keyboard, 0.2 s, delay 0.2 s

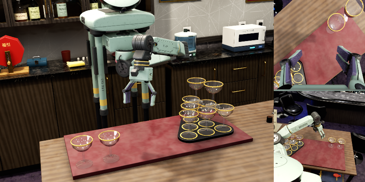R -11 486 1235, -10 97 -24, -92 0 39, 101. Base. Camera 714, -2 33 94, 100 5 0

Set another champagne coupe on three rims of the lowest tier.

> a36 f14 s25 e4
